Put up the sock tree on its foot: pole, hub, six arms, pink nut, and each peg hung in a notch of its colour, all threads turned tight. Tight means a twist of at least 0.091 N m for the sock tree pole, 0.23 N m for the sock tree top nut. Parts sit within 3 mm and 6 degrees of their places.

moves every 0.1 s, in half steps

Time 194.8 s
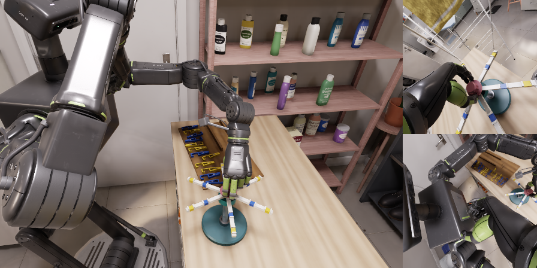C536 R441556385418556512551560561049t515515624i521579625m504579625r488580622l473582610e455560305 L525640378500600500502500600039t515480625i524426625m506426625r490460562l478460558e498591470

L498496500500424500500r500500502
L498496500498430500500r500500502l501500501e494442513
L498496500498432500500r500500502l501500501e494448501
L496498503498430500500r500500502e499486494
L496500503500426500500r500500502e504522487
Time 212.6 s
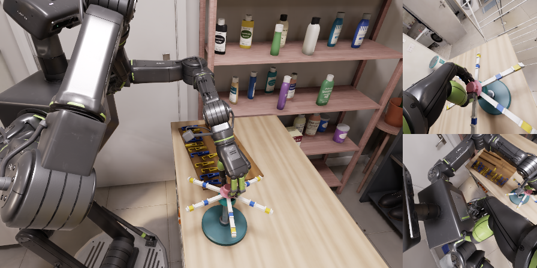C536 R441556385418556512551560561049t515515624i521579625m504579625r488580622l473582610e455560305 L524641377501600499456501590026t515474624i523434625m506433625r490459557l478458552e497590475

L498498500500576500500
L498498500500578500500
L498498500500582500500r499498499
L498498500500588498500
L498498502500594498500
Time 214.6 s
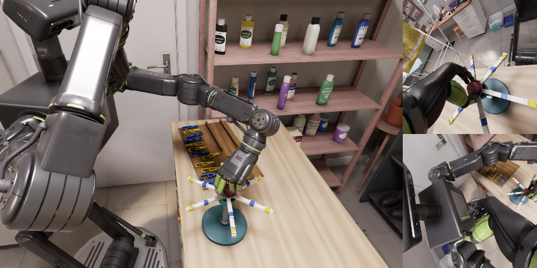C536 R441556384418556512551560561049t515515624i521579625m504579625r488580622l473582610e455560305 L525641377501600502570498572037t516480624i524428625m506428625r490457556l478458551e496594449

L497496505498410498500t499500500l501501504
L496496503498406498500
L498496500498410498500r500503503l500501504e500468575
L498496500496416499500r500503504l500502503e498446553
L498496500496424501500l501501503
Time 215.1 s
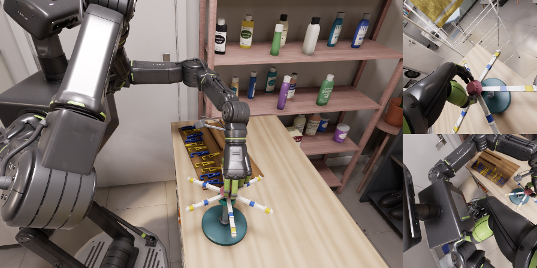C536 R441556385418556512551560561049t515515624i521579625m504579625r488580622l473582610e455560305 L525641378502600501493499600038t515480624i524427625m506427625r490460560l478461556e498588472

L496498501498428500500m500499501l501501502
L496496501498428500500r500500502l501500502e498472500
L496498503498428500500r500500502e502512491
L500498502498424500500r500500502e504532481
L500498502498414498500r500500502
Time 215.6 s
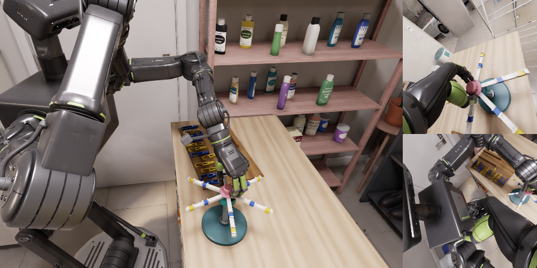C536 R441556385418556512551560561049t515515624i521579625m504579625r488580622l473582610e455560305 L524641378501600500431500573038t515480624i524427625m506426626r490461564l479461559e498585472

L500498502500406498500
L498496500500400500500
L498496500500398500500r500499501e494494416
L498498500500400500500r500499501
L498498502500400500500
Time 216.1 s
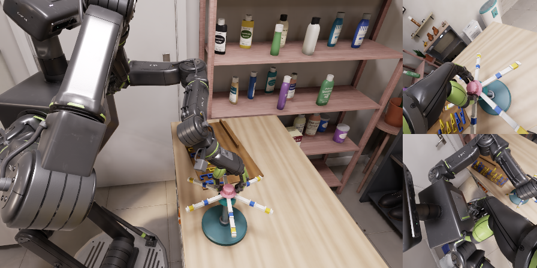C536 R441556385418556512551560561049t515515624i521579625m504579625r488580622l473582610e455561305 L525641377501600499401501489038t515480624i524427625m506426626r490460565l479461559e497585453

L497498505500400500500
L497500505502402500500e470508410
L496500503500412500500
L496496503500430500500
L496498503500460500500
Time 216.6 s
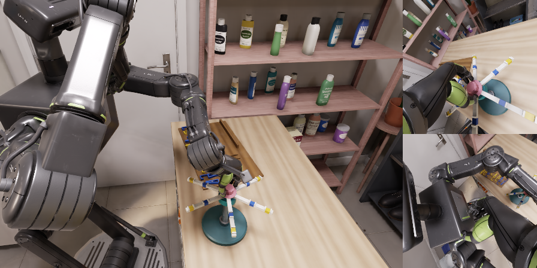C536 R441556384418556512551560561049t515515624i521579625m504579625r488580622l473582610e455561305 L525641378502600500443501418038t515480624i524427625m506426626r490460566l479461559e490589431

hold
hold
hold
L498496502t500495500i500504500m500506500
L500496502498502500500
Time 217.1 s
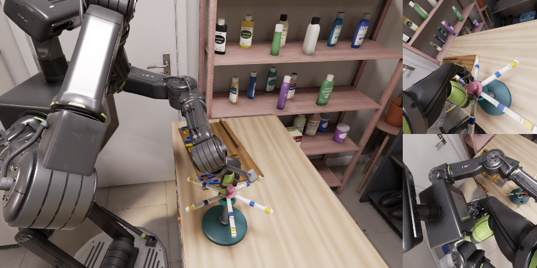C536 R441556385418556512551560561049t515515624i521579625m504579625r488580622l473582610e455561305 L525641378502600500447501415037t515479624i524427625m506427626r490460566l479461559e489589430

Lt500495500i500504500m500506500
L498498502498502500500t500501500i500504500m500506500
L499498504500502500500t500501500i500504500m500506500
L499498504500506500500i500504500m500501499
L496498503500528500500i500505500e510486520
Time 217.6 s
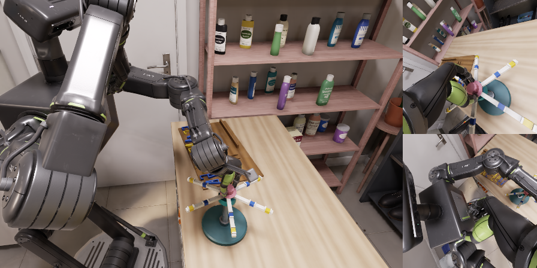C536 R441556385418556512551560561049t515515624i521579625m504579625r488580622l473582610e455561305 L525641378501600500445500417030t515478625i524434625m506434626r490460566l479461559e490589431

L496498501500556500500t500498500i499500500m500502499
L498498500500578500500t500491498i499503499m500506499r500500499
L498498502500592500500t501486497i499506498m500508498r500500497l500500497
L498496500500598500500t500489497i500505498l501500497e523498589
L498498500500598500500t500488497i500506498r500500497
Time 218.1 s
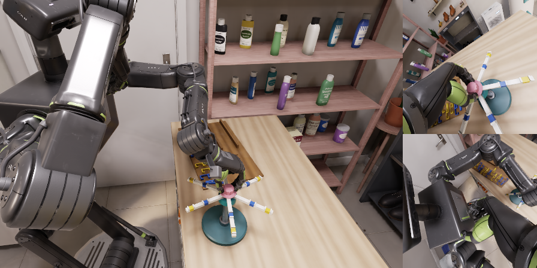C536 R441556385418556512551560561049t515515624i521579625m504579625r488580622l473582610e455560305 L525641378501600500406501467026t516476624i523434625m506435625r490460564l479461558e496585450

L498498500498598500500m500507498r500500497l501499497
L496496501498598500500
L496498501500598500500r500500497
L496498501500594500500t499488497i499506499m500508497r500499497l500500498
L496496501500568500500t499486497i499507499l500500498
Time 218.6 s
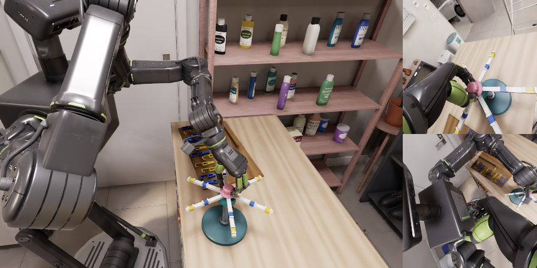C536 R441556385418556512551560561049t515515624i521579625m504579625r488580622l473582610e455561305 L525641377501600500423501563026t516476624i524434625m506435625r490460559l479460554e498588471

L496496501498540500500t500485496i499508498m500509496r500499498e499504516
L496498501498528500500t500484496m500510496r500499498l500499498
L496498501500526502500
L496496503500526502500r499499499
L496496503500526500500
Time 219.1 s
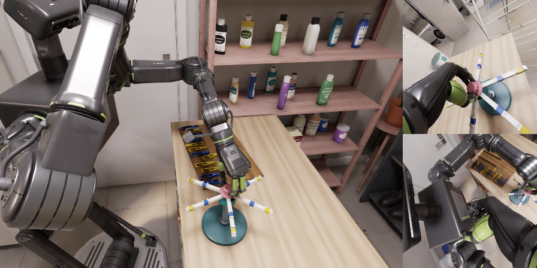C536 R441556385418556512551560561049t515515624i521579625m504579625r488580622l473582610e455560305 L525641377501600499446501584025t516475624i524435625m506436625r490458557l479459551e497589475

L496498501500526500500
L496498501500534502500r500499499l500499500
L496498503502554502500
L496498503502570500500
L496498503500580500500
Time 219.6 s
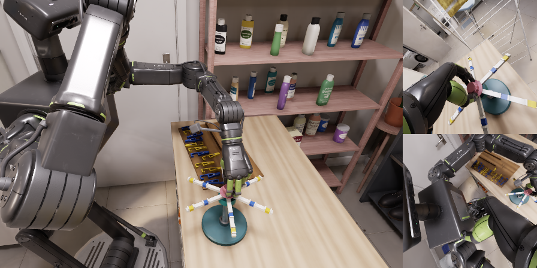C536 R441556385418556512551560561049t515515624i521579625m504579625r488580622l473582610e455560305 L525641377500600500487500599025t516476624i524435625m506436625r490458556l478458551e498594473

L496498503500584500500
L497498505500588500500
L497498505500592500500
L497500505500588500500
L499500504500576500500e479468390
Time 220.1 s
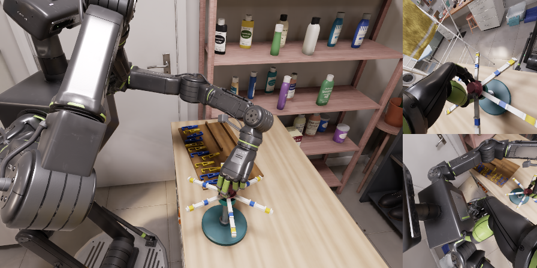C536 R441556385418556512551560561049t515515624i521579625m504579625r488580622l473582610e455560305 L525641377500600500558500582025t516476624i524435625m506436625r490457556l478458551e496597452

L499498504500560498500
L499498506500532498500
hold
L499498506
hold
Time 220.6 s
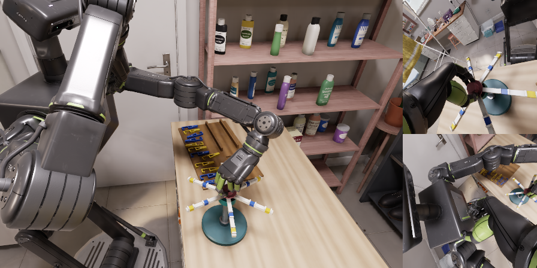C536 R441556385418556512551560561049t515515624i521579625m504579625r488580622l473582610e455560305 L525641377500600500583500556025t516476624i524435625m506436625r490457556l478458551e493593439

Lt499488498i499505499m500507498
Lt500497499i500502499m500502499
Lt500501500i500499500m500499500
Lt500504500i500497500m500497500
L497498505500492498500t500505500i500494500m500494500r500500501
L497498505500468498500t499505500i499493500m500491500r500502503l500500503
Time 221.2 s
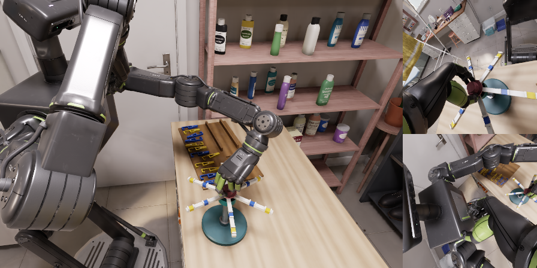C536 R441556384418556512551560561049t515515624i521579625m504579625r488580622l473582610e455560305 L525641377501600500579499561035t516480624i525430625m506431625r490458556l478458551e494594441

L497498505500442500500t499501500i499495500r500502506l500501504
L497498505500422500500i499498500m500497500r500501504l501502506
L496496503500410500500r500500503l500501503e512500602
L496496501498408500500r500500502
L496496501498412500500r500500502l500500502e501464569
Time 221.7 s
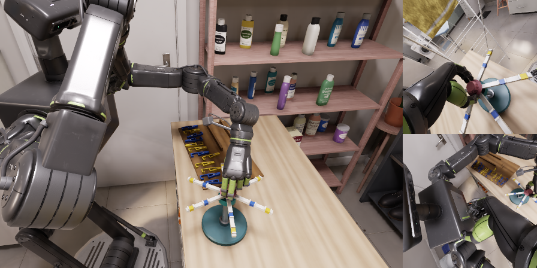C536 R441556385418556512551560561049t515515624i521579625m504579625r488580622l473582610e455560305 L525641378500600501514499599039t515480624i523426625m506426625r490459562l478460557e498595467

L496496501498418500500r500500502
L498496500498424500500r500500502
L498498500498428500500r500500502
L498498500500428500500r500500502l501501501e498468498
L498498502500426500500e502504487
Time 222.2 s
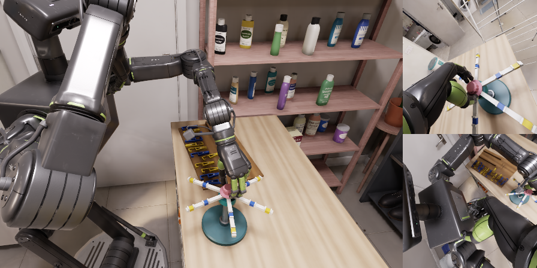C536 R441556385418556512551560561049t515515624i521579625m504579625r488580622l473582610e455561305 L524641378501600500452500588039t515480624i523426625m506426625r490459565l478460559e497583474

L498498502498424500500e504530479
L498498502498414500500
L498498502500402500500
L498496500500398500500
L498496500500398500500
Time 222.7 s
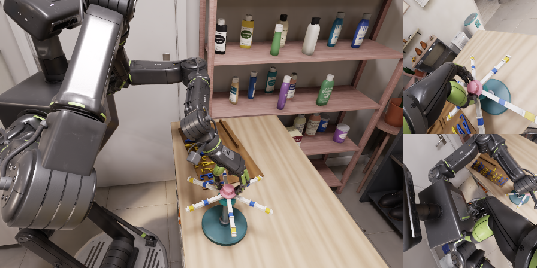C536 R441556385418556512551560561049t515515624i521579625m504579625r488580622l473582610e455561305 L525641378500600499403501522039t515480624i523426625m506426625r490459566l479461559e498586462

L498498502500396500500e488498405
L498498502502396502500
L498498502502396502500e473508403
L496500503500400502500
L496496503500410500500e467510417
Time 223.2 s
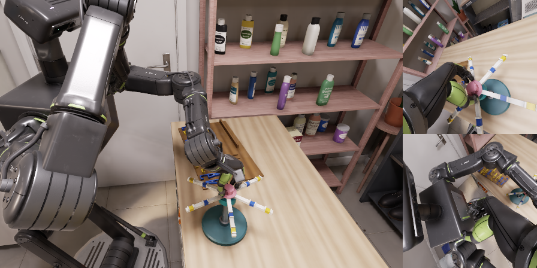C536 R441556384418556512551560561049t515515624i521579625m504579625r488580622l473582610e455561305 L525641378501600499433500425039t515480624i523426625m506426625r490459566l479461559e492588437

L496496503502426500500
L497500505502456500500
L497502505500484500500
hold
hold
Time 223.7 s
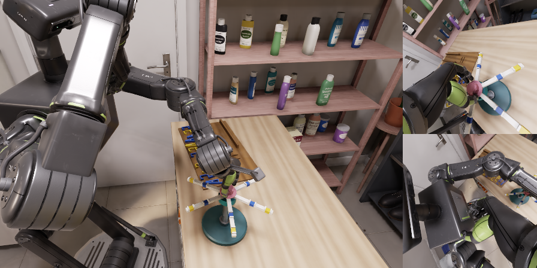C536 R441556385418556512551560561049t515515624i521579625m504579625r488580622l473582610e455560305 L525641378501600500457500410039t515480624i523426625m506426625r490459566l479461559e488589428

L498496500t500496500i500504500m500505500
L498496498498502500500t500495500
Li500504500m500505500
L498498502500502500500t499496500i500504500m500505500
Lt500496500i500504500m500505500
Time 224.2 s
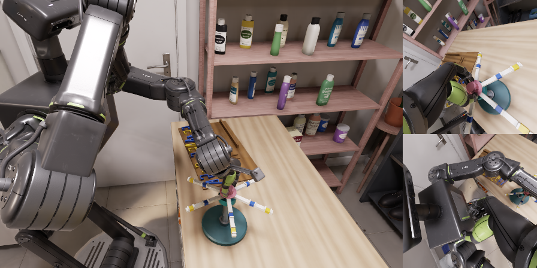C536 R441556384418556512551560561049t515515624i521579625m504579625r488580622l473582610e455560305 L525641377501600499456500410030t515476624i523431625m506431626r490459566l479461559e488589428

L498498502500506500500t500501500i500504500m500501500
L496498503500530498500i500502500
L498498502500558498500t500493498i500502499m500504498
L499498504500580500500t500485497i499505499m500508498r500500497l500500498
L498496502500594500500t500486497m500507498l501500497e530480580
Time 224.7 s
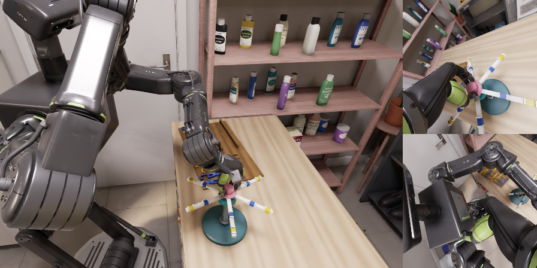C536 R441556385418556512551560561049t515515624i521579625m504579625r488580622l473582610e455560305 L525641377501600499418500442027t516475624i523433625m506434626r490459564l479461558e493587438

L498496502500600500500i499505499r500500497
L499498504498602500500t500486496i500507498m500507497r500500497l501499497e523504595
L499498504498602500500t500484496m500508497r500500497
L498496502500602500500t500482495i499508498m500508497l500500498
L498496500500602500500r500500497l500500498
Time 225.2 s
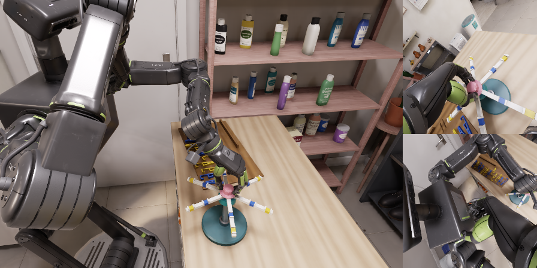C536 R441556385418556512551560561049t515515624i521579625m504579625r488580622l473582610e455560305 L524641377500600500407500536026t516474624i524433625m506434625r490460560l479460555e498587463

L498498500500600500500t499483495l500500498e499508569
L498498502498592500500r500499497l500499498e497500549
L498498500498582500500e496480533
L498498500498576500500e498480513
L500496500500574500500r499499499l500499499
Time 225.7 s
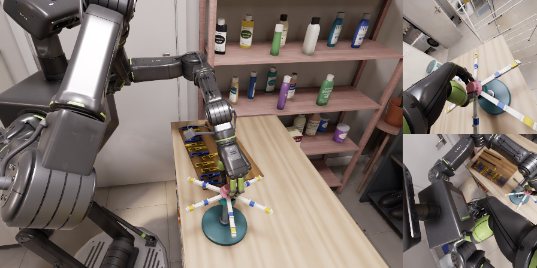C536 R441556385418556512551560561049t515515624i521579625m504579625r488580622l473582610e455560305 L524641378500600500462500593026t516474624i523433625m506434625r490459557l479459552e497585475

L500498502500574500500
L498498502500576500500
L498498502500582500500t499483496r500499499
L498498500500586500500
L498498500500592500500
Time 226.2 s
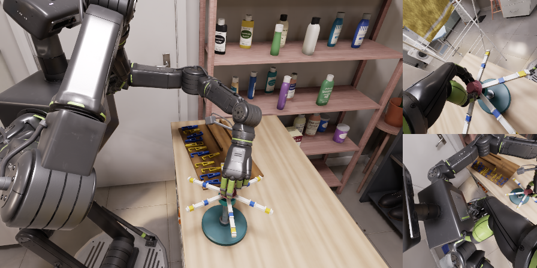C536 R441556385418556512551560561049t515515624i521579625m504579625r488580622l473582610e455560305 L525641378500600500537500593026t516474624i523433625m506434625r490458556l478458551e498595466

L498498502500594498500
L498498502500580498500
L498498502500566498500
L496498503502544500500
Lt498484495
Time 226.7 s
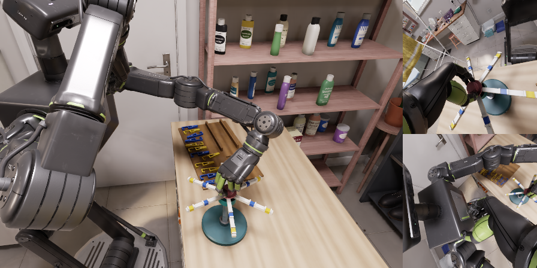C536 R441556385418556512551560561049t515515624i521579625m504579625r488580622l473582610e455560305 L525641378499600499582501557026t516474624i523433625m506434625r490458556l478458551e493594440

L498498502502504498500
hold
hold
L496498503502498498500t498485496m500507498
L494498503502496498500t499493499i500503499m500503499
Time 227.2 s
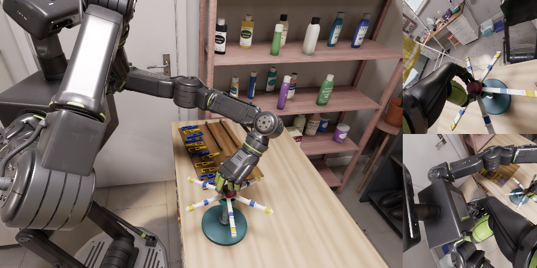C536 R441556385418556512551560561049t515515624i521579625m504579625r488580622l473582610e455560305 L525641378500600500582499557026t516474624i523433625m506434625r490458556l478458551e493594439

Lt500501500i500499500m500499500
L496498503500494498500t500502500i500497500m500497500
L498498502500472498500t500504500i500495500m500495500e515500548
L496498503500446500500t500504500i500495500m500493500r500502502l500501502
L497498505500424500500t499504500m500495500r500502506l500501503
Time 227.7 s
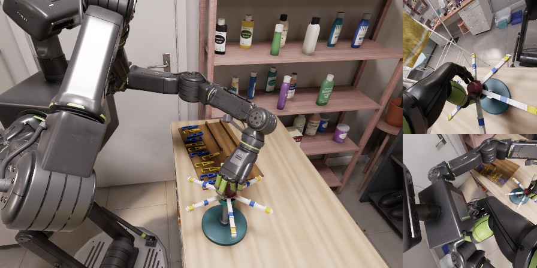C536 R441556384418556512551560561049t515515624i521579625m504579625r488580622l473582610e455560305 L524641377501600501562498578037t516479624i524427625m506427626r490459557l478459552e496594450

L499498506498410500500t499501500m500498500r500500505l500501503
L499496504498408498500r500500503l501501506e506480593
L496496501498414498500r500500502e503458569
L496496501498418500500r500500502
L498498500498424500500r500500502
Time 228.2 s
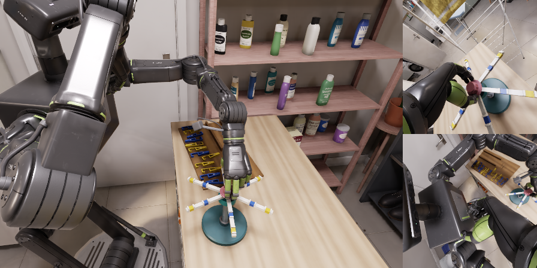C536 R441556385418556512551560561049t515515624i521579625m504579625r488580622l473582610e455560305 L524641378501600501486499599039t515480624i524426625m506426626r490459563l479460559e498588473

L498496500498428500500r500500502
L498496500498430500500r500500502l500501501
L498498502498426500500r500500502e500492490
L498498502498420500500e505534483
L498498502498412500500r500501501e506550468
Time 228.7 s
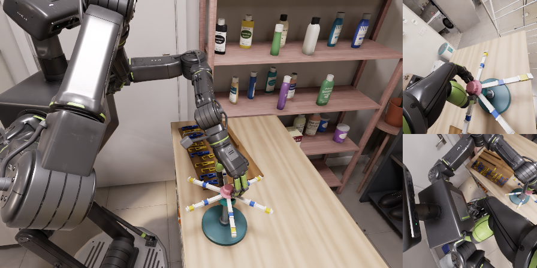C536 R441556385418556512551560561049t515515624i521579625m504579625r488580622l473582610e455561305 L524641378501600500430500572039t515480624i524426625m506426626r490459565l479461560e497583472

L500498502500402500500
L498498500500396500500
L498496500500392498500
L498498502500390500500e487504401
L498498502500390500500
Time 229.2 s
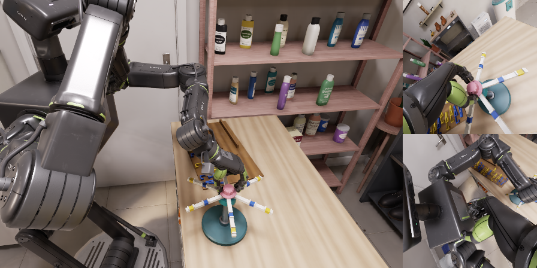C536 R441556384418556512551560561049t515515624i521579625m504579625r488580622l473582610e455560305 L525641378502600499404501472039t515480624i524426625m506426626r490460566l479461560e497587452

L496498503500394500500e473506401
L495500505500408502500
L497498505500430502500
L496498503500462502500
hold
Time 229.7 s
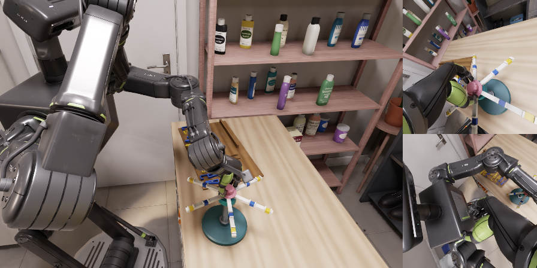C536 R441556384418556512551560561049t515515624i521579625m504579625r488580622l473582610e455561305 L525641378501600499439500421039t515480624i524426625m506426626r490460566l479461560e491590433

hold
hold
L498498502500502500500t500495500i500505500m500505500
L498498502500504498500
L498498502t500495500i500505500m500506500
